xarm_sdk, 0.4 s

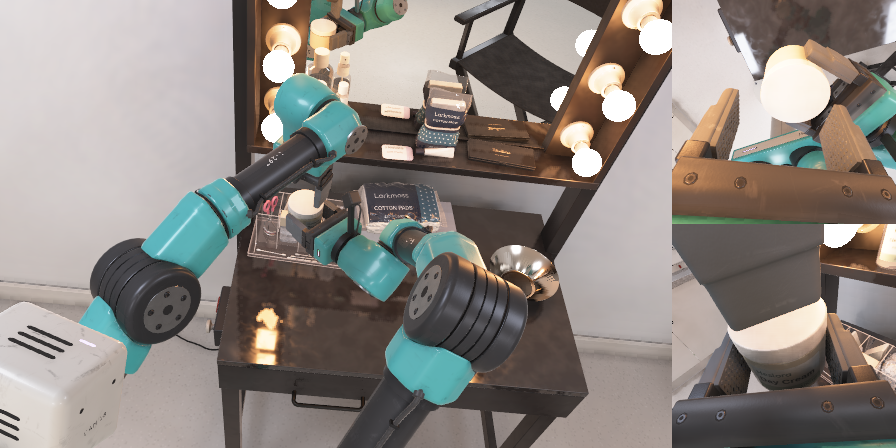R 593 -284 338, 79 60 -7, 61 -80 1, 65. L 600 -269 404, 2 -3 -100, -58 -82 1, 74. Camera -173 -165 1173, 66 -15 -74, -11 -99 11
right.set_servo_cartesian([593.0, -283.6, 337.8, 172.9, -85.8, 44.3])
right.set_gripper_position(585)
left.set_servo_cartesian([600.3, -269.0, 404.1, 179.4, -1.6, -35.2])
left.set_gripper_position(669)

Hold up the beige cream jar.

right.set_servo_cartesian([584.7, -275.5, 337.8, 173.0, -85.7, 46.3])
right.set_gripper_position(452)
left.set_servo_cartesian([601.3, -274.1, 402.1, 180.1, -0.2, -36.2])
